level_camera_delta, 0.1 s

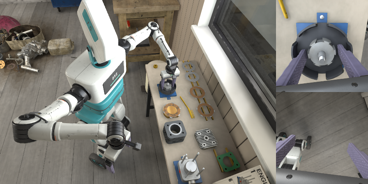R -73 883 311, 0 100 0, -48 0 -88, 128. L 240 1135 952, 0 100 0, -96 0 -28, 75. Base. Camera 1188, 1 79 62, 100 -1 0

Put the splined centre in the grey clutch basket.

R500500500 L500490500500500500500 B500500500
